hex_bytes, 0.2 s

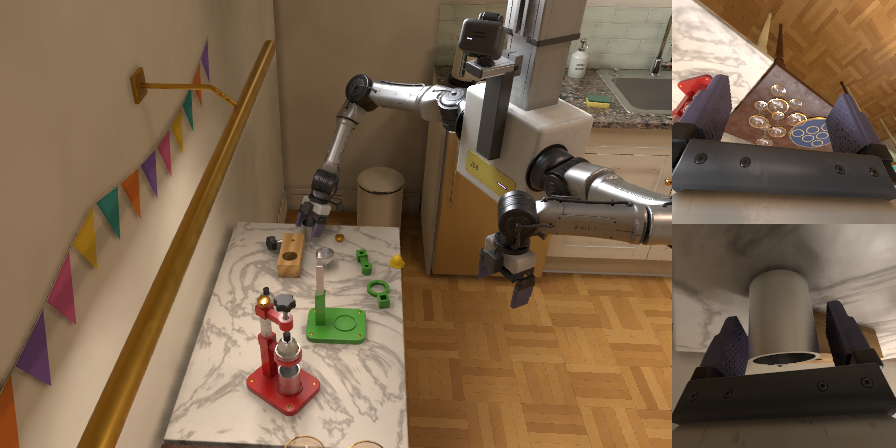R -96 1235 1736, -32 91 -28, 66 0 -76, 75. L 341 830 965, 0 100 0, 44 0 -90, 94. Base. Camera 2057, 0 57 82, 100 0 0

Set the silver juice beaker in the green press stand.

800800800800800800A0A800800800800800800000800800800
